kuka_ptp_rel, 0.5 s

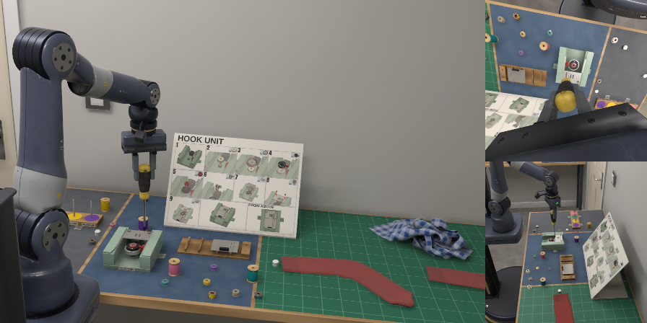R joints 23 15 95 0 71 -49, 400 -147 250, 0 0 -100, -44 90 0, 31. Torso joints 547. Base. Camera -907 -490 814, 93 6 -36, 8 -99 6

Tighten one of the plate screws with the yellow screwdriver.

PTP_REL {A1 -1.35, A2 3.53, A3 -4.42, A4 0.07, A5 0.96, A6 -45.03}
GRIP(25.1)
